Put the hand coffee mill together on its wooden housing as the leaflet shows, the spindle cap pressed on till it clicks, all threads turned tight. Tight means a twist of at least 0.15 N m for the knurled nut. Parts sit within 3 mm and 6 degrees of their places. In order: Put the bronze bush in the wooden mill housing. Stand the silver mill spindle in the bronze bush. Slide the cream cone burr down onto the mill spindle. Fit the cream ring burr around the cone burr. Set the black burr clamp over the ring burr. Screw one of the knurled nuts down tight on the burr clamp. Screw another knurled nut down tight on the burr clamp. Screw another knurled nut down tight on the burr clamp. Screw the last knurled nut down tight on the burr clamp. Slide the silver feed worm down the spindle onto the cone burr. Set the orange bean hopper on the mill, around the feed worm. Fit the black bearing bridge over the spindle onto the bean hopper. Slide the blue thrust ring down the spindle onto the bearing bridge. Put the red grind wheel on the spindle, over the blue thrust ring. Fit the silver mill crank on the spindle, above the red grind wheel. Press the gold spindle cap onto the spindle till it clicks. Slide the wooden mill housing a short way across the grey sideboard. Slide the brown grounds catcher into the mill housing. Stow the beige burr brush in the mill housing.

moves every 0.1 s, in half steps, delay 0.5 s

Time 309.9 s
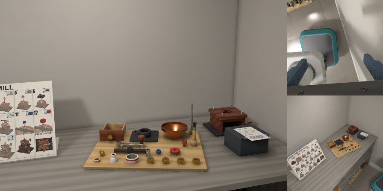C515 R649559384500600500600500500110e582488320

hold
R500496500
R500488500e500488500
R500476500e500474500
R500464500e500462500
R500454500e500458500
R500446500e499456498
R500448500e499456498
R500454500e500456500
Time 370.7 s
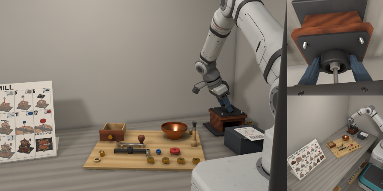C515 R593602552546588510481499598056e573491475

R500492500
R500478500
R492466496
R477462489
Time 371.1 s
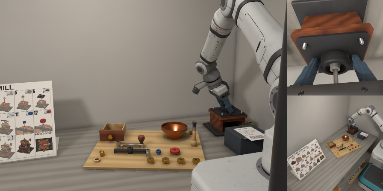C515 R593602552546588510481499598066e573491475

R456462478500496503500
R434460462499494506500
R421464447498492507500
R416476437497490510500
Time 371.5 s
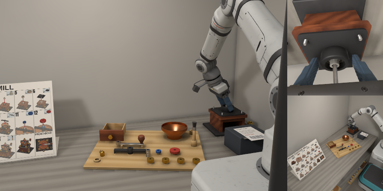C515 R592598552546588510481499598066e573488473

R416490433497488512471
R418498429495488514500
R418504426494488512500
R418510423494488512500
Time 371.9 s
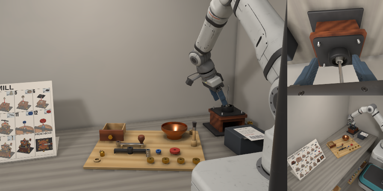C515 R582591546543589511478499597066e570482469

R418514423494486515500
R421516424494486515500
R423518423494486515500
R423522423492486513500
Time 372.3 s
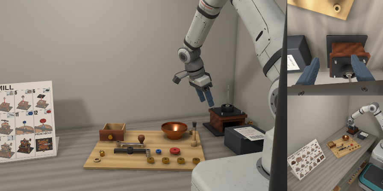C515 R564589532535593512470499595057e563473459

R423522423492486513500
R425522422492486513500
R425520422492486513500
R425520422491486514500
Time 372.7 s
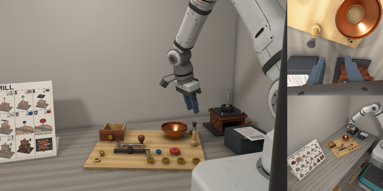C515 R547592516525596512460499592037e558468451

R423522423491486514500
R423524423491486512500
R427532425491488512500
R433540430491488512500
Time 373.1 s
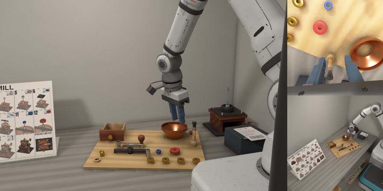C515 R531597499515598509451499587037e552466445

R449544448492490509500
R470542470
R486532488498498504500
hold
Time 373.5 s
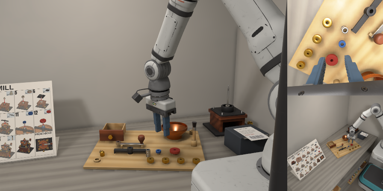C515 R513602481505600504442500581037e543466439

hold
R503500500500500500500
hold
R500500500
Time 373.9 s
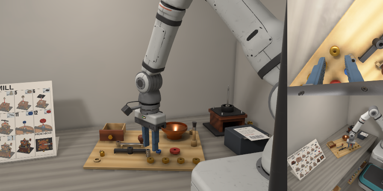C515 R505610473501600500438500579037e537470439

R499506498
R499520498
R500532500
R500540500
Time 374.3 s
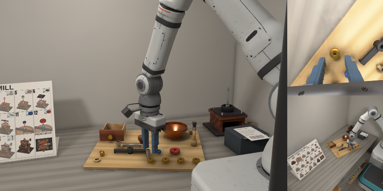C515 R505611473500600500438500578037e536471440

R502536499
R500528500
R500516500
hold
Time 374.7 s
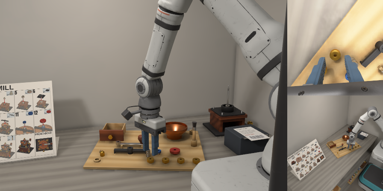C515 R505614473500600500438500578037e535472441

hold
R500498500500500500478
hold
hold
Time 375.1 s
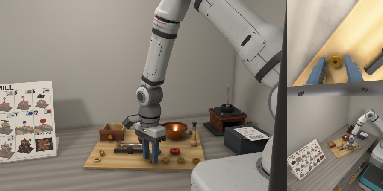C515 R505621473500600500438500578037e532477444

hold
hold
hold
hold
hold
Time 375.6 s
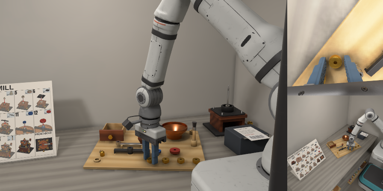C515 R505621473500600500438500578025e531478445

R500482500
R504462505
R518442521500496500500
R537434540500492500500
R552440556500490500500
R561452569500488500500
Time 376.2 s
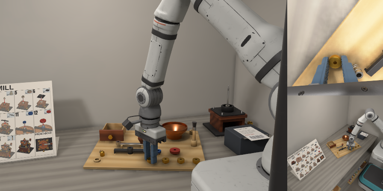C515 R505620473500600500438500578024e532477444

R564464577500486497500
R567470580500486497500
R567474577502486499500
R567476577500486500500
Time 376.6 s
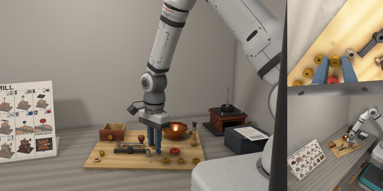C515 R510609479500600500435500576024e538471442

R568476579500486500500
R568476579502486499500
R572478576502486499500
R573480575502486499500
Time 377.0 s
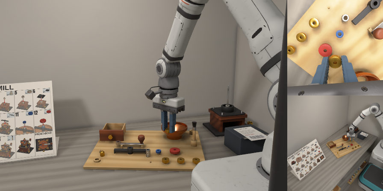C515 R524601495500600500428500569024e550468446

R576484573502488499500
R580488568502490499500
R585494561500492500500
R589500556500492500500
